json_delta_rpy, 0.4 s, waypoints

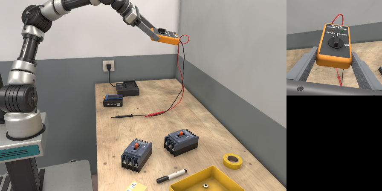R 629 49 458, 78 6 -63, -17 -94 -30, 76. Camera 258 -973 617, 27 88 -40, 96 -29 0

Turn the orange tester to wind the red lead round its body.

{"arm": {"position": {"x": -4.5, "y": -3.0, "z": 5.7}, "rotation": {"roll": -8.4, "pitch": 1.1, "yaw": 6.7}, "grip": 0.51}}
